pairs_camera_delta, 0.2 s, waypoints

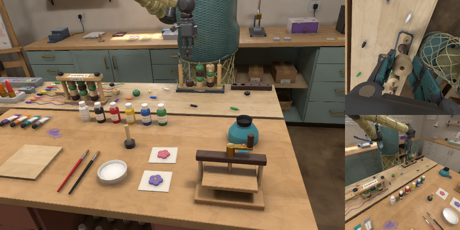R 82 -324 1338, 7 86 51, 19 -52 84, 40. Base. Camera 1467, -7 -86 -51

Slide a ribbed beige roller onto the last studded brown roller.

position x=+0 y=+11 z=+7 rotation rx=+0.0 ry=+0.4 rz=+0.5 grip=-10 | base forward=+0 left=+0 turn_left=-0.1
